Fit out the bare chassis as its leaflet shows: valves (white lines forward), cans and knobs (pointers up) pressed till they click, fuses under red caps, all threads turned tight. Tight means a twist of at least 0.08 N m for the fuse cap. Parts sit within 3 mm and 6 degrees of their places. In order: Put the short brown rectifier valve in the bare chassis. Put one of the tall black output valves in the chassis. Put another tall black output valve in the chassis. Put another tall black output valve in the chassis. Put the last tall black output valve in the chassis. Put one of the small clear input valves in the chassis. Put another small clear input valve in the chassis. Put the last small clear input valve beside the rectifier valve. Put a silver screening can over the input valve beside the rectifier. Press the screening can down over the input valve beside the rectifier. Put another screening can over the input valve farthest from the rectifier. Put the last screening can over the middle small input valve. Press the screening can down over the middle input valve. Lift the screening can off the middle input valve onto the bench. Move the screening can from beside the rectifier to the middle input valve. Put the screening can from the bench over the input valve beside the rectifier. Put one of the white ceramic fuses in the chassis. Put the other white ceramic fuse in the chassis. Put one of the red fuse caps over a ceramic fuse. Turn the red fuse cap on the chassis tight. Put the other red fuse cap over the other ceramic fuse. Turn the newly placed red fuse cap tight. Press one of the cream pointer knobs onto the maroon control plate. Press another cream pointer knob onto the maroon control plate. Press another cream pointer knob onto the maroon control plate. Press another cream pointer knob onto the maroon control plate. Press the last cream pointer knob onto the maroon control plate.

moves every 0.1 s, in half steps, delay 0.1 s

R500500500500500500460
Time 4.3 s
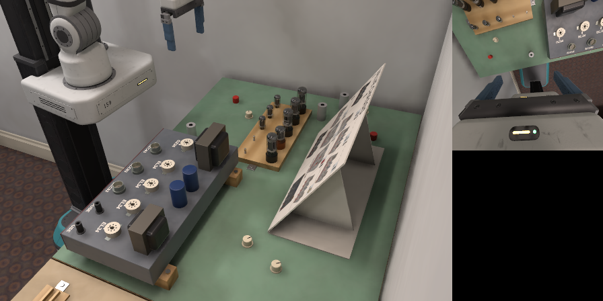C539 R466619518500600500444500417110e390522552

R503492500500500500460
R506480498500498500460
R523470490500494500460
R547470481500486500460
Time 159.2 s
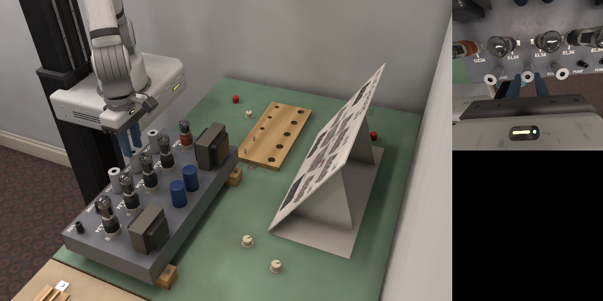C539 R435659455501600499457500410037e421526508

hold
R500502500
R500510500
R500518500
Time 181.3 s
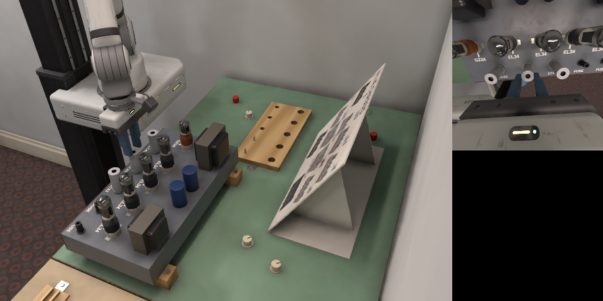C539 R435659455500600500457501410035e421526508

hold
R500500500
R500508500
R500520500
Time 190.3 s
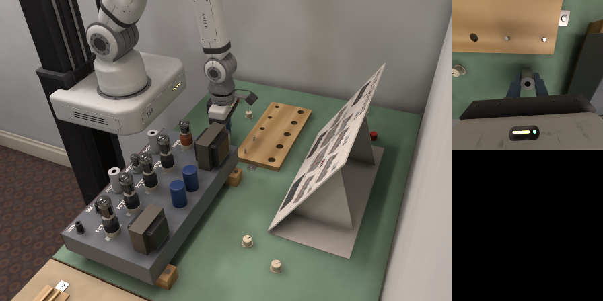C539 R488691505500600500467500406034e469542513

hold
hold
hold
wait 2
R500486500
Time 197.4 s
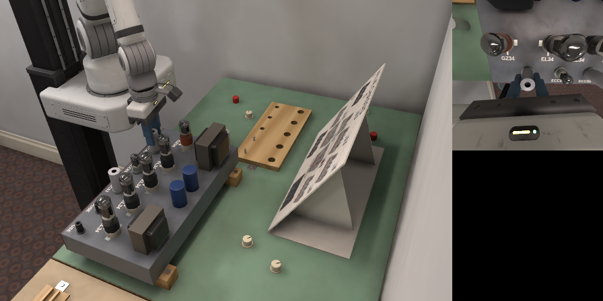C539 R444666474501600500467500406027e420527513

R500464500
R498436501
R497416495
R488404477500506500500
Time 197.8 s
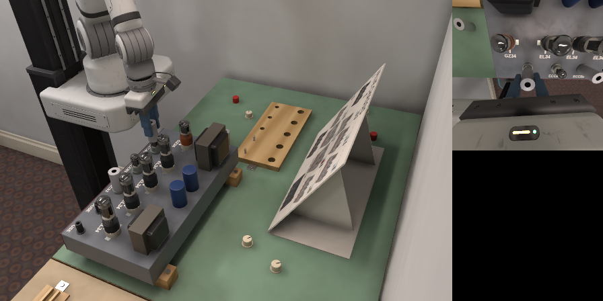C539 R444654474501600500467500406027e414524524

R476410454500510500500
R467438431500512500500
R463474420500512500500
R468516433501510502500
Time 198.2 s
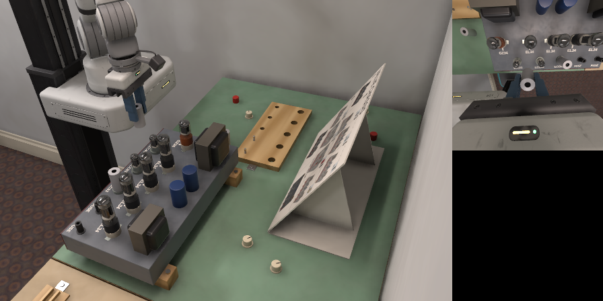C539 R438641461501600500460500408027e410523527

R479542454501506502500
R489544478
R496530493
R500514500
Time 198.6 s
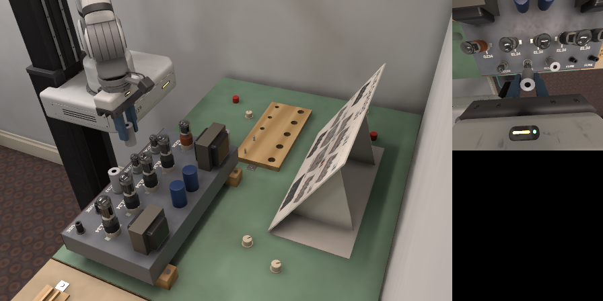C539 R435648455501600500457501410027e413525517

hold
hold
hold
hold
R501518502
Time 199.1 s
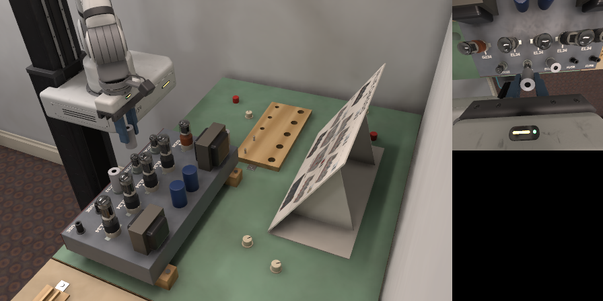C539 R435649455501600500457500410027e413525517

R501536502
R500542500
R500534500
R500532500
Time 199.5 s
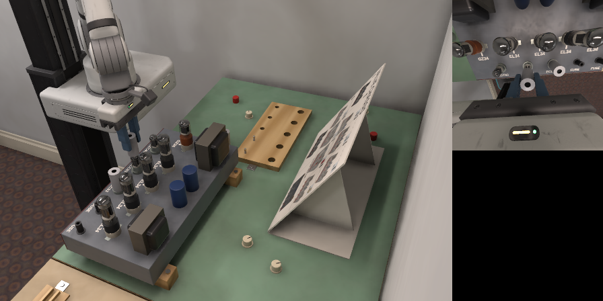C539 R435656455501600500457501410027e415527511

R500534500
R500530500
R500522500
R500512500
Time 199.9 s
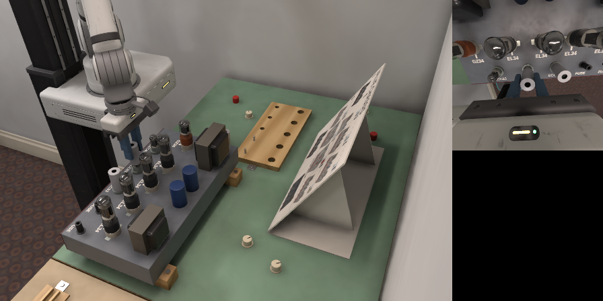C539 R435662455501600500457500410027e416529506

hold
hold
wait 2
R500502500
R498506501
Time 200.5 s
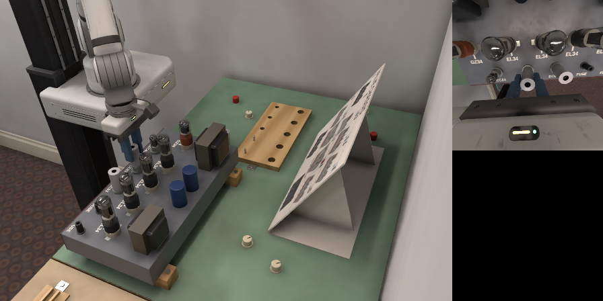C539 R435663455501600500457500410027e417529505

R498514501
R500520500
R500520500
R500516500
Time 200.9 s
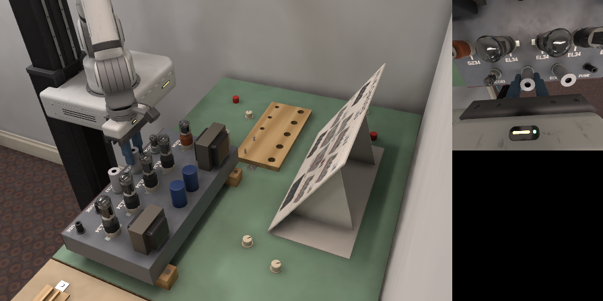C539 R435667455501600500457501410027e418531503

R500514500
R500520500
R500526500
R500528500500502500500
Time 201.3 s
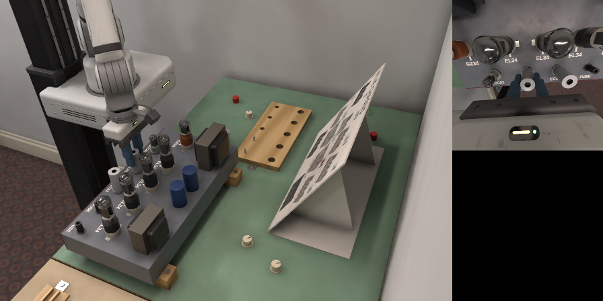C539 R435667455501600500458500409027e418531502

R498526501500502500500
hold
hold
hold
